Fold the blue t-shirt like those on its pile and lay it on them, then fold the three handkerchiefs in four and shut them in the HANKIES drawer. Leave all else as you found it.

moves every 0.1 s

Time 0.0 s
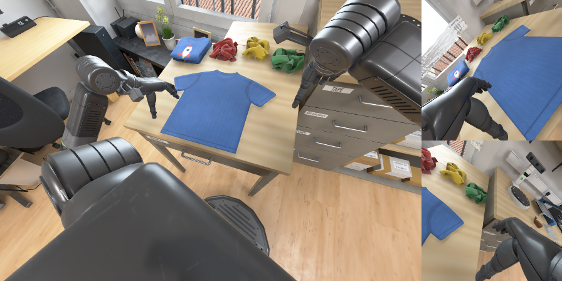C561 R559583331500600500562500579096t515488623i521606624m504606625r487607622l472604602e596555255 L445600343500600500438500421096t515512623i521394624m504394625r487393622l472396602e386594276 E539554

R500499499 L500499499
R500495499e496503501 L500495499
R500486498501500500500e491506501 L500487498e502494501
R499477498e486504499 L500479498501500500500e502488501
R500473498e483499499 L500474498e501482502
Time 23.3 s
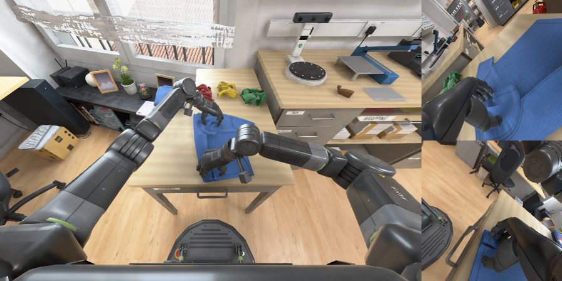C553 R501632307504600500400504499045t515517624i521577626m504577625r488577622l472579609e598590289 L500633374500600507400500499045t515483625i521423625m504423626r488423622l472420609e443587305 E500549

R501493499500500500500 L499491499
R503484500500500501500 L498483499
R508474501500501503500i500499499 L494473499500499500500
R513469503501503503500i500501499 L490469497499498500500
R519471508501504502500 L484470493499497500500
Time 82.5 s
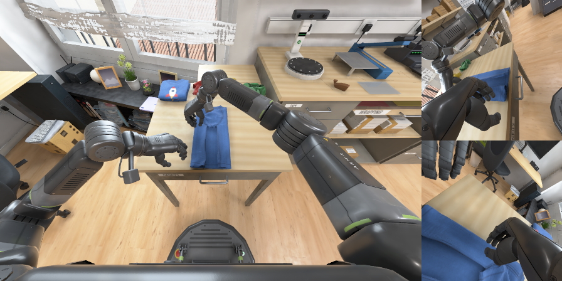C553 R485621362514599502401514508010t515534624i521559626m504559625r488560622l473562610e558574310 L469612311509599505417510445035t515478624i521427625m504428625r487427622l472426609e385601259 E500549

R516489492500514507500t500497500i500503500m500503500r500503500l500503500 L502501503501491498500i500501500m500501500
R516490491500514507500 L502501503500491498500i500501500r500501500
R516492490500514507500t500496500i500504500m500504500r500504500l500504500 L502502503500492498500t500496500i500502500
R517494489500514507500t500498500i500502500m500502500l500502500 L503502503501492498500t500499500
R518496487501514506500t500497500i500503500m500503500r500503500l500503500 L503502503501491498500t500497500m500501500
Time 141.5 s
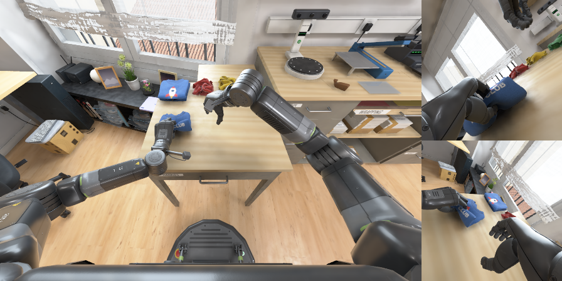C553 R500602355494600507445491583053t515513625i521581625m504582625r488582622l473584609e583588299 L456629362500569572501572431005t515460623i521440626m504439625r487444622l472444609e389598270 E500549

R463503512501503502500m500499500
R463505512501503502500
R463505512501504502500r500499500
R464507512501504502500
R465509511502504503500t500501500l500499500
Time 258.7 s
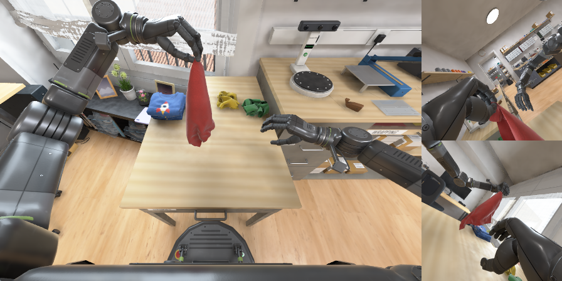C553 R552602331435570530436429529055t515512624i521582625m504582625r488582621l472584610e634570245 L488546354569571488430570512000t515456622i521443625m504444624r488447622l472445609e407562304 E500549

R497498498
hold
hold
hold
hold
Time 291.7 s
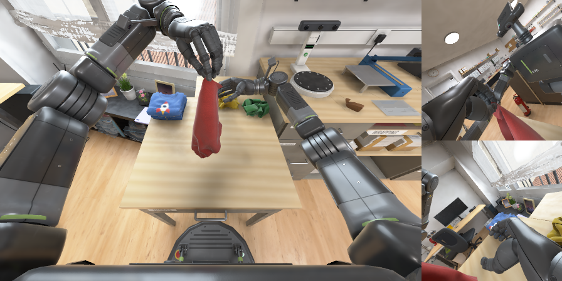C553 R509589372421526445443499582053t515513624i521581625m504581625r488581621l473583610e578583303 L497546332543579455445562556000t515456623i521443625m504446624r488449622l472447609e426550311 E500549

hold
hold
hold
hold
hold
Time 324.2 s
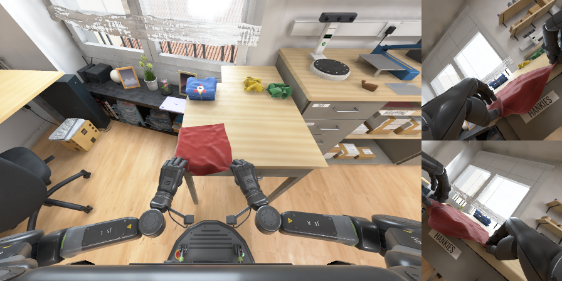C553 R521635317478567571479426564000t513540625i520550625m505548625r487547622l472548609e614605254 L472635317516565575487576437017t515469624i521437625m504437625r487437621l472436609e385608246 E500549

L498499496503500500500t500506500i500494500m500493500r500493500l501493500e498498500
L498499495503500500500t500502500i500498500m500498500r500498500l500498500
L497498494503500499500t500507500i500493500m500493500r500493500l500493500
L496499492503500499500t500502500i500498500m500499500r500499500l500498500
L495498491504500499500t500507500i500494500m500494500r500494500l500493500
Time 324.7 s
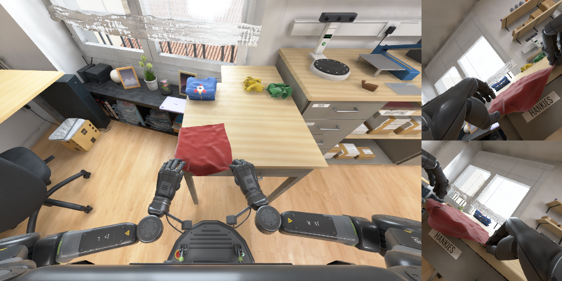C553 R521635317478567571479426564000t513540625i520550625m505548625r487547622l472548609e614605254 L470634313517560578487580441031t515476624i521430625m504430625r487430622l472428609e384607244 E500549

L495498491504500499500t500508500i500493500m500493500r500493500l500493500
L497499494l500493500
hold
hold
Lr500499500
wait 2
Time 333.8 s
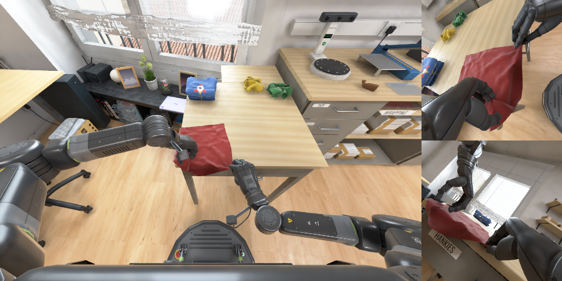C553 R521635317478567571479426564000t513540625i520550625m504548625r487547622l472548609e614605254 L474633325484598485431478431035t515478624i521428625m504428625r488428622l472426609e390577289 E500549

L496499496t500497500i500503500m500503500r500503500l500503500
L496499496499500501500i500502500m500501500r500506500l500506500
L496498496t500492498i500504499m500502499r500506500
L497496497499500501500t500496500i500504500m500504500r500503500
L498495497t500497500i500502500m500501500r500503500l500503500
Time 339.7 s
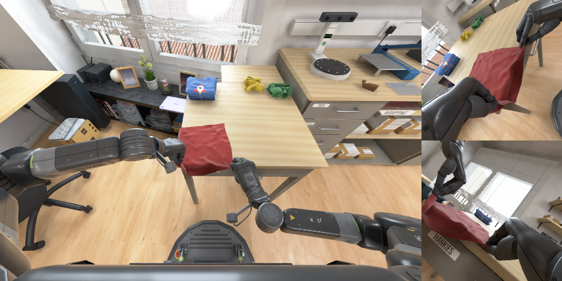C553 R521633317478570568479429567000t513540625i520549625m504548625r487547622l472548609e615604255 L467628318496600496441494419000t512454624i521451625m503451627r487453622l472451610e380575278 E500549

R500495501498500499500 L493498491511490492500
R501496501498500499500 L493499492511490492500
R501496499497500500500 L493500492511491493500
R501496497497500500500 L494500492512492494500t503503500i500499500m501498499r500496500l501496500
R500496495497500499500 L495501492512492494500t502503500i500498500
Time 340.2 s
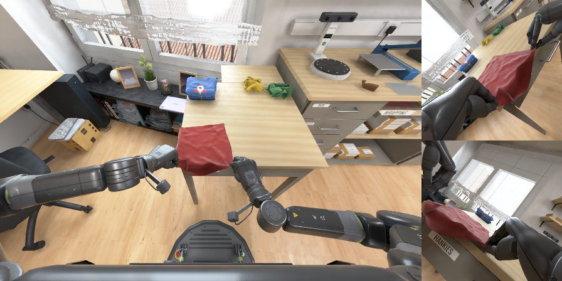C553 R522631317479573565478432570000t513540625i520549625m504548625r487547622l472548609e615602256 L464628315508598517456519412000t513456624i521449626m503450626r487451622l472449610e373578265 E500549

R500497494 L496503493512492494500i501499500m500498499r500497500
R500498492498500499500 L497504493512493495500t501499499m500500499
R500498491497500499500 L497504494512493495500t501497499i500502500
R501498491 L497503495511493496500
R501499493498500500500 L498502497508495497500
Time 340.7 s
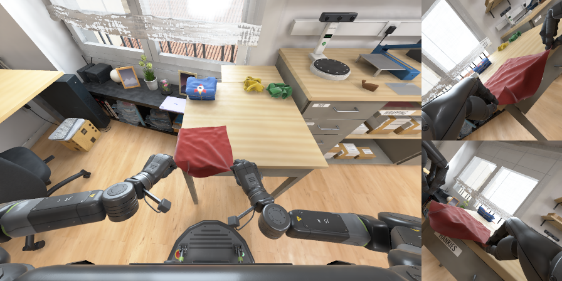C553 R522630312480576562477435572000t513540625i520549625m504549625r487547622l472548609e616602255 L462629312513592538470540413000t513456624i522448626m504449626r487449622l473447610e372584255 E500549

R501500496 L500501499504498498500t501499499
hold
R500499501
Lt501497499m500501500
Lt501497499
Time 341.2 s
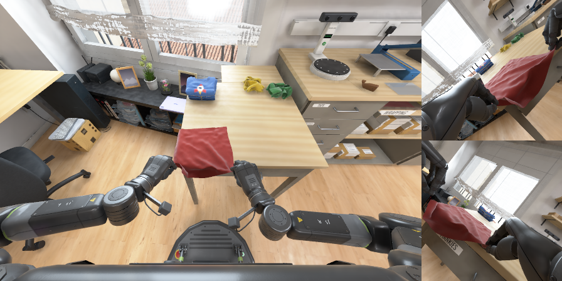C553 R522630312480577561477436573000t513540625i520549625m504549625r487547622l472548609e616602255 L462629312514591540471542414000t513456623i522449626m503449626r487449622l473447610e372585253 E500549

hold
hold
hold
Lm500501499
Lt501498499i500501499
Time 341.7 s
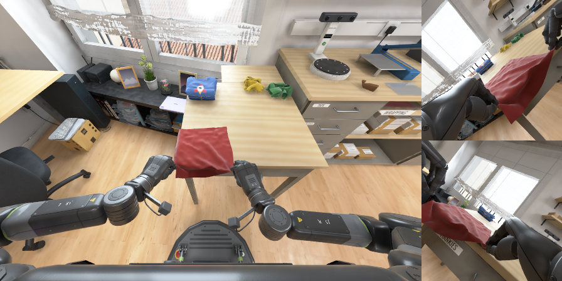C553 R522630312480577561477436573000t513540625i520549625m504549625r487547622l472548609e616602255 L462629312513591540471542414000t513456623i522449626m503449625r487449622l473447610e372585253 E500549

hold
hold
Lt501497499
Lt501497499
hold
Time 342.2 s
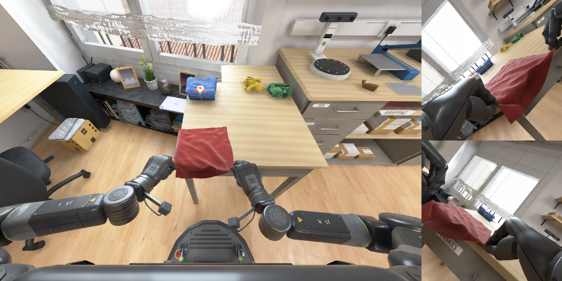C553 R522630312480577561477436573000t513540625i520549625m504549625r487547622l472548609e616602255 L462629312514591540471542414000t513457623i522451625m503450625r487449622l473447610e372585254 E500549

Li501498500
Lm501501500
hold
Lt500498499
hold
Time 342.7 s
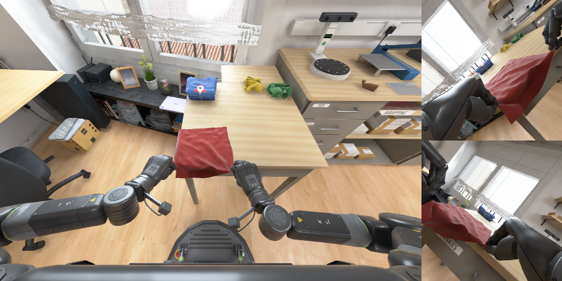C553 R522630312480577561477436573000t513540625i520549625m504549625r487547622l472548609e616602255 L462629312513591540471542414000t513458623i522451625m504450625r487449622l473447610e372585254 E500549

hold
hold
hold
hold
Li501497501
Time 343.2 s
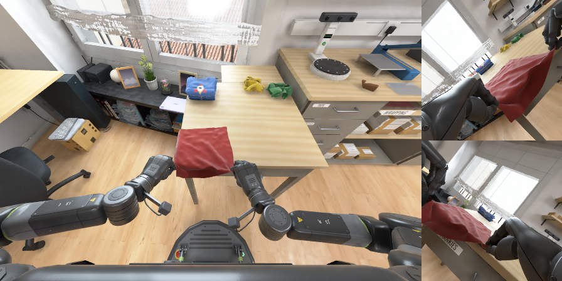C553 R522630312480577561477436573000t513540625i520549625m504549625r487547622l472548609e616602255 L462629312513591540471542414000t513458623i522451625m504450625r487449622l473447610e372585254 E500549

hold
hold
hold
Li500499500
hold
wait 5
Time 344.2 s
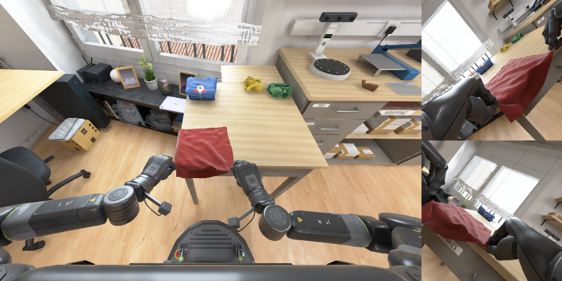C553 R522630312480577561477436573000t513541625i520549625m504549625r487547622l472548609e616602255 L462629312513591540471542414000t513458623i523451625m504450625r487449622l473447610e372585254 E500549

hold
hold
hold
hold
hold
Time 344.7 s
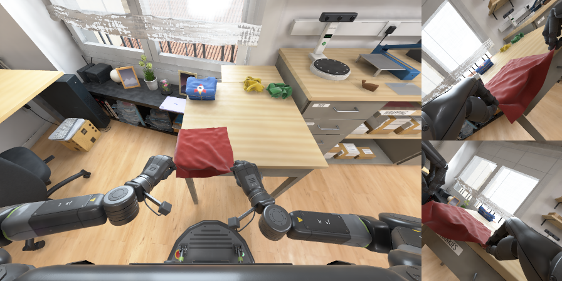C553 R522630312480577561477436573000t513540625i520549625m504549625r487547622l472548609e616602255 L462629312513591540471542414000t513458623i523451625m504450625r487449622l473447610e372585254 E500549

Lt500498499
hold
hold
hold
hold
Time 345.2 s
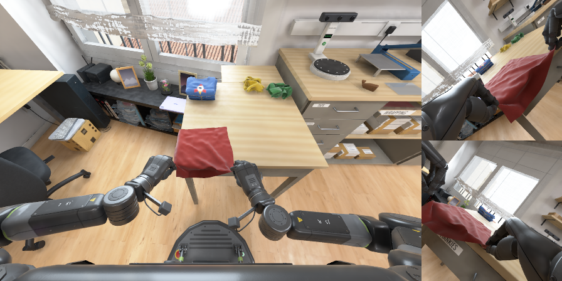C553 R522630312480577561477436573000t513540625i520549625m504549625r487547622l472548609e616602255 L462629312513591540471542414000t513458623i523451625m504450625r487449622l473447610e372585254 E500549

hold
Lt499498499
hold
hold
hold
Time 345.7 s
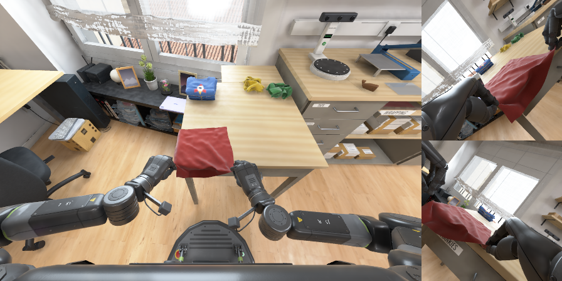C553 R522630312480577561477436573000t513540625i520549625m504549625r487547622l472548609e616602255 L462629312513591540471542414000t513458623i523451625m504450625r487449622l473447610e372585254 E500549

hold
hold
hold
hold
hold
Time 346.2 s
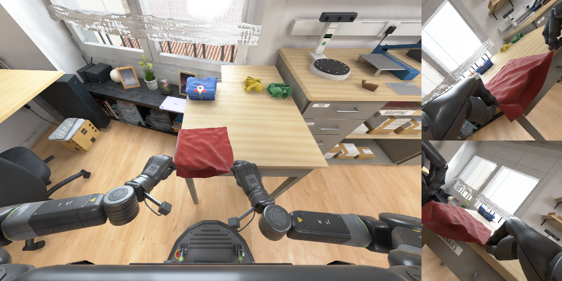C553 R522630312480577561477436573000t513540625i520549625m504549625r487547622l472548609e616602255 L462629312513591540471542414000t513458623i523451625m504450625r487449622l473447610e372585254 E500549

hold
Lt500498499
hold
hold
hold
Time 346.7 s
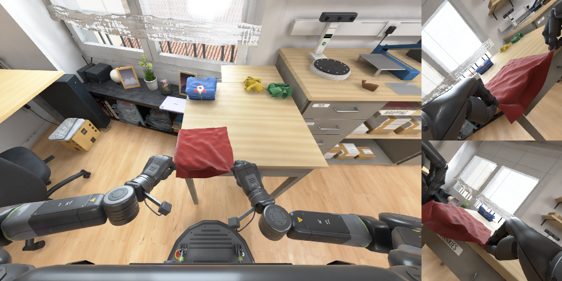C553 R522630312480577561477436573000t513541625i520549625m504549625r487547622l472548609e616602255 L462629312513591540471542414000t513458622i523451625m504450625r487449622l473447610e372585254 E500549

hold
hold
hold
hold
hold
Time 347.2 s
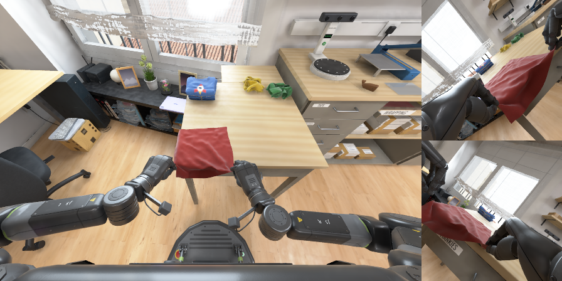C553 R522630312480577561477436573000t513541625i520549625m504549625r487547622l472548609e616602255 L462629312513591540471542414000t513458622i523451625m504450625r487449622l473447610e372585254 E500549

hold
hold
hold
L501501498503499499500i501497501
L501502496506499498500t500501500i501494502m500499500r500498500l500498500
L501504493509500497500t499508501i502490502m500493500r500494500l500495500
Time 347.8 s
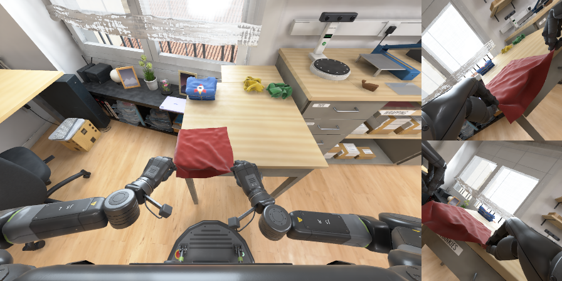C553 R522630312480577561477436573000t513541625i520549625m504549625r487547622l472548609e616602254 L462630312514589544473546416000t513458622i523450626m504450625r487449622l473447610e372586252 E500549

L501505491510500497500t499507501i501492501m500495500r500495500
L502506491511500497500t499511501i500489500m500490500r500492500l499492500
L502506492512500496500t501503500i500495499m500497500r500497500l500497500
L502507493512500496500t501506500i499491499m500493500r500493500l500494500e502508491
L501507494512500496500t501501500i499497499m500498500r500497500l500497500
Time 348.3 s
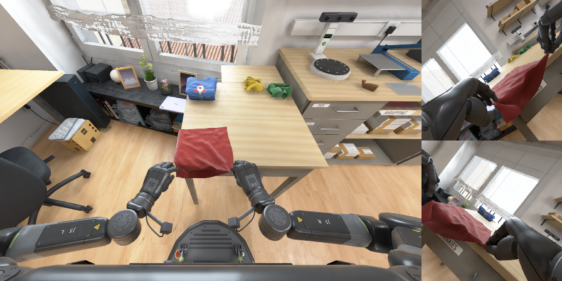C553 R522630312480577561477436573000t513541625i520549625m504549625r487547622l472548609e616602255 L463633308520577561476564427012t513468623i523440626m504441625r487441622l473439610e373591245 E500549

L501507497512500496500t501507501i498493500m500492500r500492500l500493500
L501508498512500496500t501503501i499497500m500496500r500496500l500496500
L501510499514501495500t501507501i499493500m500492500r500492500l500492500
L500512499515501495500t501501500i500498499m500498500r500498500l500497500
L500514500516501495500t501506500i499494499m500493500r500494500l500493500
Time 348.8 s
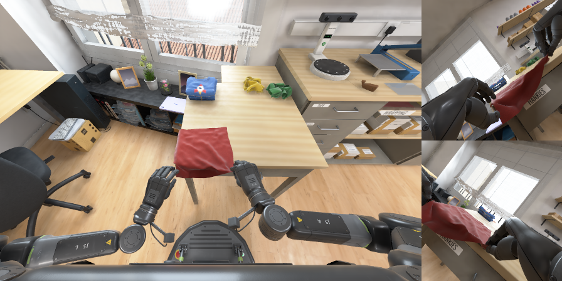C553 R522630312480577561477436573000t513541625i520549625m504549625r487547622l472548609e616602255 L464637307526558577482581445028t514475624i522431626m504432625r487431622l472430610e376597242 E500549

L500514500516501494500t501501500i499499500m500499500r500499500l500498500
L500514500516501494500t500506500i499494500m500494500r500494500l500493499
L501513501516501495500t500502500i500498500m500498500r500498500l500498499
L501510502515501495500t500507500i500493500m500493500r500493500l500493500
L501508505514501495500t500502500i500499500m500498500r500498500l500499500
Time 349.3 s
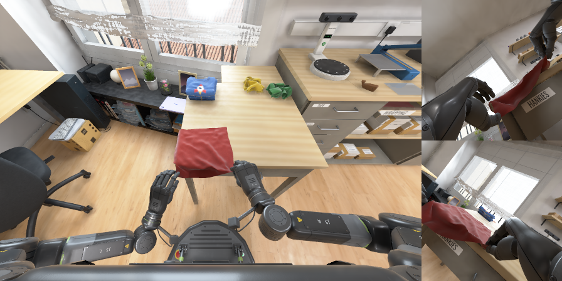C553 R522630312480577561477436573000t513541625i520549625m504549625r487547622l472548609e616602255 L464643307532530590490595472038t515480624i521426625m504426625r487426622l472424609e384607243 E500549

L504503517510501497500t500507500i500494500m500494500r500494500l500494500
L507499527t500502500i500499500m500498500r500498500l500499500
L507496524500500500500t500502500i500498500l500498500
L505494513497500501500t500497500i500503500m500503500r500503500l500503500
L502493503496500501500t501494500m500501500r500506500l500506500
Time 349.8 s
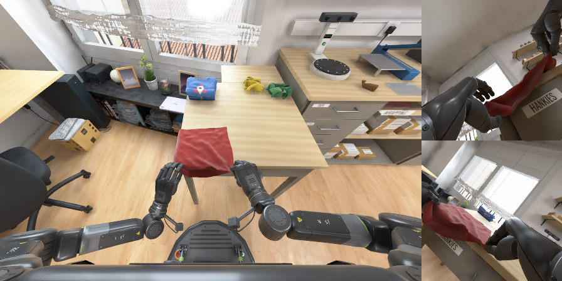C553 R522630312480577561477436573000t513541625i520549625m504549625r487547622l472548609e616602254 L467642316534522591492597479046t515484624i521423625m504423625r487422622l472420609e388610247 E500549

L500492498496500501500t500497500m500502500r500502500l500502500
L500492496497500501500t500498500r500505500l500505500
L500494496498500501500t500493499i500505499m500503499r500504500l500504500
L500497497t500499500i500501500m500501500r500502500l500502500
Lt500493499i500504500m500502500r500503500l500502500
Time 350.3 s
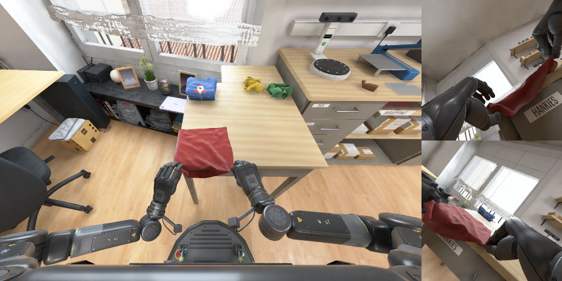C553 R522630312480577561477436573000t513541625i520549625m504549625r487547622l472548609e616602255 L467639315533527590490596475035t515477624i521428625m504426625r487429622l472427609e385608246 E500549

Lt500503500i500499500r500497500l500497500
hold
hold
hold
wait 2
L500500501t500502500i500498500m500498500r500499500l501498500
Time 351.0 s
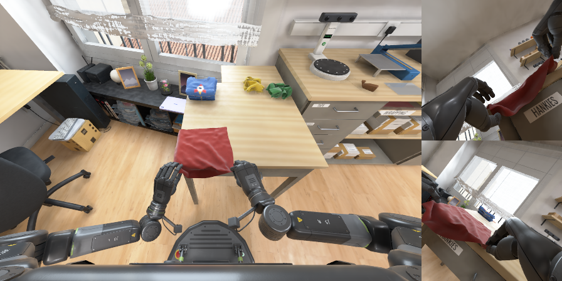C553 R522630312480577561477436573000t513541625i520549625m504549625r487547622l472548609e616602255 L467640315534527590490596475037t515479624i521427625m504427625r487426622l472424609e385608246 E500549

L500501501t500504500i500496500m500497500r500497500l501496500
L500502501501500500500m500496500r500496500
L500503501502500499500
L500504501502500499500t500504500i500496500m500496500r500496500l500496500
L500504501502500499500i500497500l500497500
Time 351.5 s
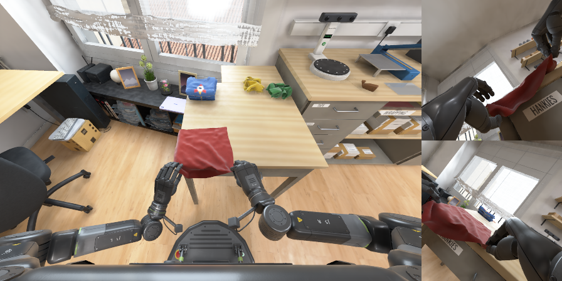C553 R522630312480577561477436573000t513541625i520549625m504549625r487547622l472548609e616602255 L467641315534524591491597477048t515484624i521422625m504421625r487421622l473419609e387609247 E500549

L499503501t500506500i500495500m500495500r500495500l500495500
L500503501502500499500t500503500i500498500m500498500r500498500l500498500
L500504501t500506500i500495500m500495500r500494500l500498500
L500504501502500500500t500502500i500498500m500498500r500498500l500498500
L499503501502500500500t500506500i500494500m500494500r500494500l500494500
